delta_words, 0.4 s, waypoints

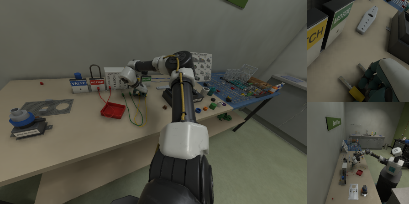R -28 451 628, -8 98 15, 89 1 45, 13, tips 17 28 106, 17 67 108, 7 44 74, -10 40 66, -22 39 59. Base. Head -67 34. Camera 448, 11 61 78, 99 -17 0

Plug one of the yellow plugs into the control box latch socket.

R down 1 close 3t501504500i501495500m500500500r500500500l500500500
